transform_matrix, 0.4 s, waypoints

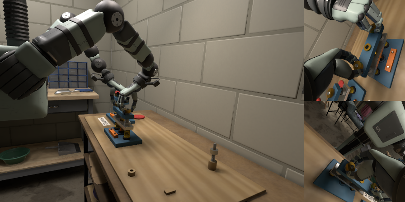R 427 -66 160, -1 0 -100, -99 11 1, 21, tips 11 22 104, 20 57 106, 4 55 104, -8 34 52. L 428 64 160, 0 0 -100, -89 46 0, 20, tips 13 -23 104, 20 -57 105, 5 -55 105, -8 -34 52. Base. Camera 146 -787 353, 47 86 -19, 88 -47 6
right matrix: -0.105 -0.994 -0.006 0.427 -0.994 0.105 -0.004 -0.066 0.005 0.006 -1.000 0.160; gripper: 0.021; thumb: 0.011 0.022 0.104; index: 0.020 0.057 0.106; middle: 0.004 0.055 0.104; ring: -0.008 0.034 0.052
left matrix: -0.460 -0.888 0.000 0.428 -0.888 0.460 0.003 0.064 -0.003 0.002 -1.000 0.160; gripper: 0.020; thumb: 0.013 -0.023 0.104; index: 0.020 -0.057 0.105; middle: 0.005 -0.055 0.105; ring: -0.008 -0.034 0.052
base: 0.000 0.000 0.000

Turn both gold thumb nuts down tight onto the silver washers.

right matrix: -0.609 -0.793 -0.005 0.427 -0.793 0.609 -0.001 -0.065 0.004 0.003 -1.000 0.160; gripper: 0.006; thumb: 0.015 0.044 0.097; index: 0.018 0.043 0.101; middle: 0.004 0.047 0.101; ring: -0.008 0.034 0.050
left matrix: -0.952 -0.306 -0.002 0.428 -0.306 0.952 0.001 0.065 0.002 0.002 -1.000 0.160; gripper: 0.005; thumb: 0.016 -0.054 0.090; index: 0.017 -0.039 0.099; middle: 0.005 -0.040 0.098; ring: -0.008 -0.034 0.049
